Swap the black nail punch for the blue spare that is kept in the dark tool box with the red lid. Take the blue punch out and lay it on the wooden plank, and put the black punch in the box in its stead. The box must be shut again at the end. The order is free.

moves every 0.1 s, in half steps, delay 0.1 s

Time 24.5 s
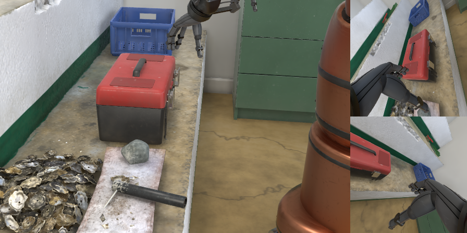C523 R559571653500600500434499575080t513490603i518589604m503590605r489590602e627466631 L513587568500600500566500425081t513510603i518411604m503411605r489410602e551471528

hold
R514498502 L495502511500496500500
R533498507 L484506529500490500500
R558498514 L472510550499482502500
R578496519 L461514566501474504500
R591496523 L456516577501472502500
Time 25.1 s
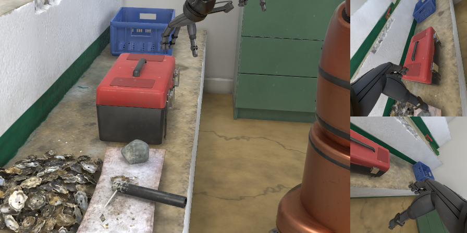C523 R571570656499600500434499575080t513490603i518589604m503590605r489590602e633461635 L507589579499600500575501434081t513510603i518411604m503411605r489410602e547473540

R596496522 L452518582501470502500
R596496520 L452518584501468504500
R598496521 L450518584499468504500
R597496523 L450518582499470504500
R597496523 L452518582501470504500
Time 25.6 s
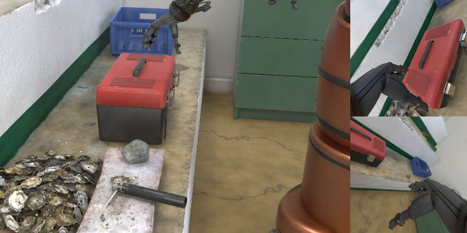C523 R598569662499600500434499575080t513490603i518589604m503590605r489590602e652455644 L493594602497600501591503459081t513510603i518411604m503411605r489410602e548482570

R592496521 L453518580501468504500
R584496519 L451518580499468504500
R569498515 L451518578501470504500
R547498511 L455514573501472504500
R525498507 L465510561501478504500
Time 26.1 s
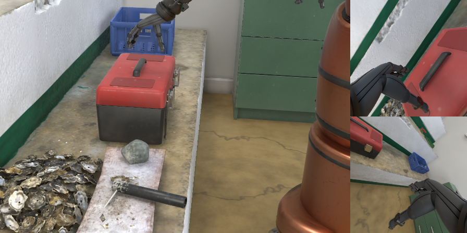C523 R618568667499600500434499575080t513490603i518589604m503590605r489590602e667452648 L480599623494600500599506487081t513510603i518411604m503411605r489410602e563505603

L477504547501486504500
L487504523501492502500
hold
hold
L501500498
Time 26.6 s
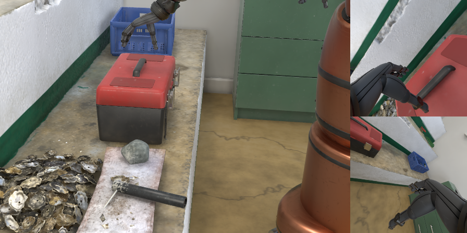C523 R620568667500600500434500575080t513490603i518589604m503590605r489590602e668452648 L477600630493600501600507493081t513510603i518411604m503411605r489410602e569517608

hold
L500504500t500494501i500506501m500507500r500507500
L496518505499500498500t500489501i500512501m500512500r500512500
L493534511t500489501i500513501m500512500r500512500
L492546514499500496500t500488500i500511500m500512500r500512500
L492550514t500497500i500499500m500501500r500506500
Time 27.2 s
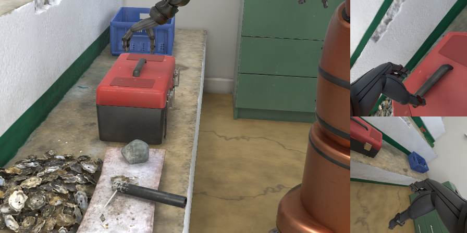C523 R619568667500600500434500575080t513490603i518589604m503590605r489590602e668452648 L476607632495600500600505493061t513498605i518425606m503424605r490423602e567526606

L495546509501500498500t500489500i500505500m500503500r500506500
L499536504t500495500m500505500r500504500
L499526502i500503500m500505500
L499520502t500501500i500499500m500501500
L500512500t501486498i500507499m500503499
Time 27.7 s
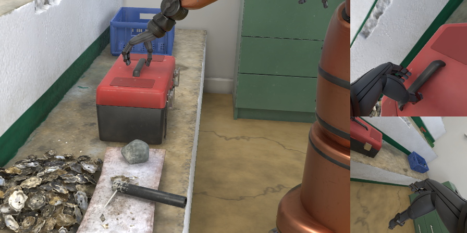C523 R619568667500600500434500575080t513490603i518589604m503590605r489590602e668452648 L476617634496600500600504493050t513491605i518428606m503429605r490430602e564537600

Lt499500500i500499500m500501500
Lt500489499i500506500m500505500
Lt499506500i500499500m500501500
L500500500t500497500i500504500m500505500r500505500
Lt500497500i500505500m500505500
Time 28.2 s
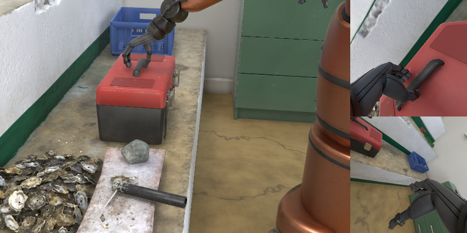C523 R619568667500600500434500575080t513490603i518589604m503590605r489590602e668452648 L475617634496600500600504493041t512486604i518432605m504432605r490431602e564538600

Lt500496500r500505500
Lt500497500i500505500m500505500r500505500
Lt500497500i500506500m500505500r500505500
Li500506500m500505500r500505500
Lt500501500i500506500m500505500r500505500
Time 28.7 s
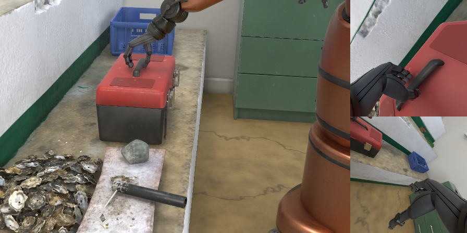C523 R619568667500600500434500575080t513490603i518589604m503590605r489590602e668452648 L476618634496600500600504493028t513481604i518441606m504441605r490439602e564538600

Lt500502500i500506500m500505500r500505500
Li500506500m500505500r500505500
Li500506500m500505500r500505500
Li500506500m500505500r500505500
Li500506500m500505500r500505500
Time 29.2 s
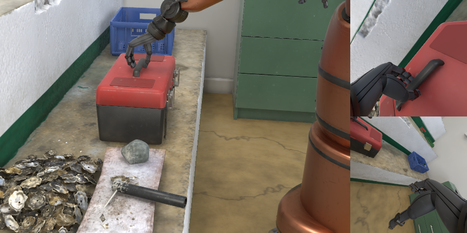C523 R619568667500600500434500575080t513490603i518589604m503590605r489590602e668452648 L475618634496600500600504493022t512483604i518449606m504448605r490446602e564538600

Li500502499m500505500r500505500
Li500501499m500503500r500505500
Lt501488498i500508497m500502498r500507500
Lt502476494i499515495m500505497r500504498
Lt504466487i499521491m500509495r501507497
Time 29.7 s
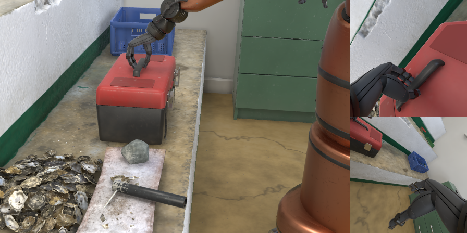C523 R619568667500600500434500575080t513490603i518589604m503590605r489590602e668452648 L475617634496600500600504493018t513481604i518452605m503451605r489451603e564538600

Lr501508497
Lt504466486i499522490m501510496r501506497
Lr501507497
hold
Lr501506498
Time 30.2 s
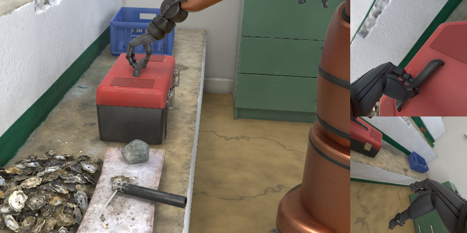C523 R619568667500600500434500575080t513490603i518589604m503590605r489590602e668452648 L475617634496600500600504493016t513480604i517452606m504451605r490452602e564538600

hold
hold
hold
hold
hold
